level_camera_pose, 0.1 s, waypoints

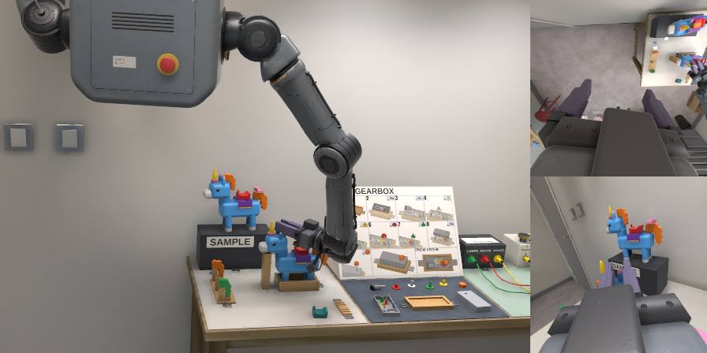R 86 645 1932, -82 -9 57, 57 0 82, 18. L -356 247 1919, 0 100 0, 100 0 -3, 94. Base. Camera 838, 1 25 97, 100 -6 0
R522661733418491557557500582018 L411562730500600500600500497094 B500500500

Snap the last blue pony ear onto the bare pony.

R524659731418492557557501582018
